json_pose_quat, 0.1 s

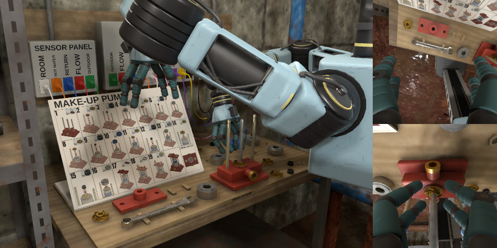R 415 -69 105, -36 10 -93, -25 -97 0, 32, tips 18 -26 131, 19 22 131, -19 22 131, -19 -22 131. L 454 233 308, 0 0 -100, 0 -100 0, 112, tips 19 66 131, 19 -66 131, -19 -66 131, -19 66 131. Base. Camera -110 757 464, 63 -73 -28, -76 -65 0
{"right": {"position": [0.415, -0.069, 0.105], "rotation": [0.024, -0.973, 0.126, 0.190], "gripper": 0.032, "thumb": [0.018, -0.026, 0.131], "index": [0.019, 0.022, 0.131], "middle": [-0.019, 0.022, 0.131], "ring": [-0.019, -0.022, 0.131]}, "left": {"position": [0.454, 0.233, 0.308], "rotation": [0.001, 1.000, 0.000, -0.001], "gripper": 0.112, "thumb": [0.019, 0.066, 0.131], "index": [0.019, -0.066, 0.131], "middle": [-0.019, -0.066, 0.131], "ring": [-0.019, 0.066, 0.131]}, "base": [0.000, 0.000, 0.000]}

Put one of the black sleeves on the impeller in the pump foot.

{"right": {"position": [0.446, -0.095, 0.117], "rotation": [0.042, -0.952, 0.253, 0.169], "gripper": 0.030, "thumb": [0.018, -0.023, 0.131], "index": [0.019, 0.023, 0.131], "ring": [-0.019, -0.023, 0.131]}, "left": {"position": [0.454, 0.233, 0.307], "rotation": [0.000, 1.000, 0.000, -0.001]}}
